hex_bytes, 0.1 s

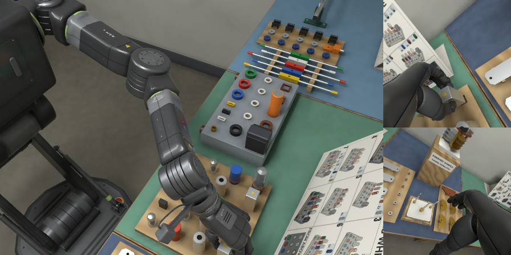R -328 560 99, 0 100 0, 72 0 -70, 96, tips 15 -12 123, 21 106 124, 4 106 125, -13 107 122, -28 104 102. L 68 736 274, 0 100 0, -89 0 46, 23, tips 14 -27 124, 23 -65 125, 6 -66 125, -10 -41 57, -21 -40 52. Base. Camera 807, 0 77 64, 100 1 0

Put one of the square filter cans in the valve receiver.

8008008008008008000008008008008008008008008008008008008008008008007FB7F8783800800800EA3800800800800800800800800800800800800800800800800800800
